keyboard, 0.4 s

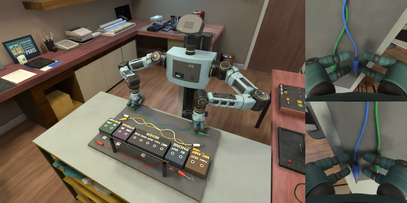R -143 764 941, 0 100 0, -66 0 -75, 25, tips 19 -20 108, 19 21 108, -19 20 108, -19 -20 108. L 234 755 715, 0 100 1, 9 -1 100, 21, tips 19 19 109, 19 -18 109, -19 -18 109, -19 19 109. Base. Camera 777, -3 61 79, 100 4 0

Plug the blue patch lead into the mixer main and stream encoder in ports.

R> f1 x6 thumb 0 0 1 L> d1 f5
